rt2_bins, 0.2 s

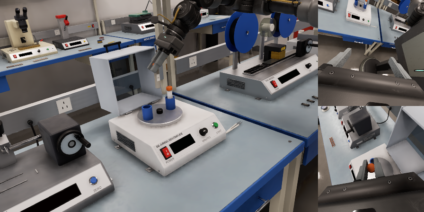R 436 -713 283, 65 -18 -73, -27 -96 0, 18. L 415 43 413, -26 -73 -63, -97 19 18, 110. Camera 971 3 545, -55 -72 -41, -77 64 -9

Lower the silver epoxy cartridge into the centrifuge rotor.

0 151 123 117 128 128 128 255 128 128 128 128 128 128 0
